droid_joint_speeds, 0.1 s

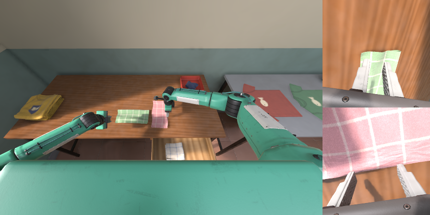R joints 64 17 -94 75 68 -72 -27, 604 -48 817, 0 1 -100, 100 -2 0, 68. L joints 9 62 -40 117 27 -57 -38, 506 367 865, 53 0 -85, 85 0 53, 22. Torso joints 758. Base. Head 0 54. Camera 128 2 1539, 58 0 -81, 0 -100 0

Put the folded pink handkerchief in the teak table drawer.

[-0.08, -0.04, -0.01, -0.12, -0.04, 0.08, -0.05, 0.38, 0.00, 0.00, 0.00, 0.00, 0.00, 0.00, 0.00, 0.80, 0.000, 0.000, 0.000, 0.00, 0.00, 0.00]
